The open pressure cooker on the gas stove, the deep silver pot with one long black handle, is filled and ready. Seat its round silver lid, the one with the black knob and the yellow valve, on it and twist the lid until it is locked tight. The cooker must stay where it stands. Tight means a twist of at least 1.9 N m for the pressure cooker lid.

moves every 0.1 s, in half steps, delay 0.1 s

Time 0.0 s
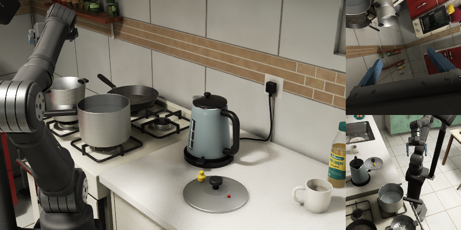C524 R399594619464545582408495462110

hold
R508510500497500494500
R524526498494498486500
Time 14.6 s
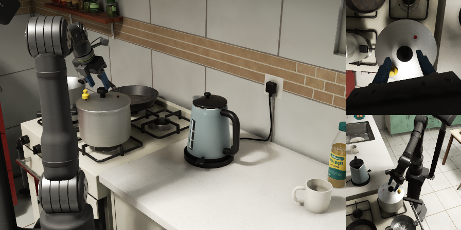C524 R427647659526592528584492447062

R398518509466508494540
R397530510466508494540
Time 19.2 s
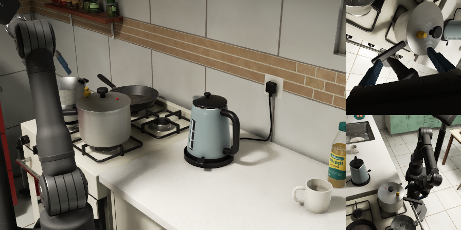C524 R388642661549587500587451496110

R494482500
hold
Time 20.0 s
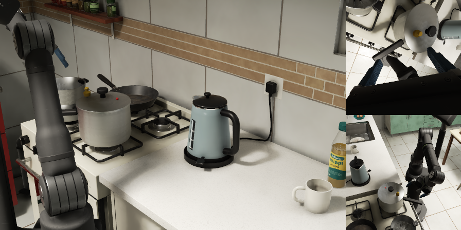C524 R387636661550587499587450496110

hold
hold
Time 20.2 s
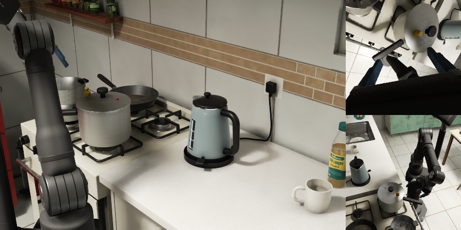C524 R387637661550587499587450496110

done
